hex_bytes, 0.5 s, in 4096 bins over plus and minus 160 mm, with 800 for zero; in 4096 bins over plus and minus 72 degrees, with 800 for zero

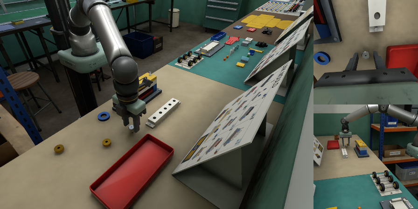R -91 480 477, 0 100 0, 79 0 -61, 42. Camera 516, 0 63 78, 100 0 0

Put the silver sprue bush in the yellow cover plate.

800800854800800800FBA
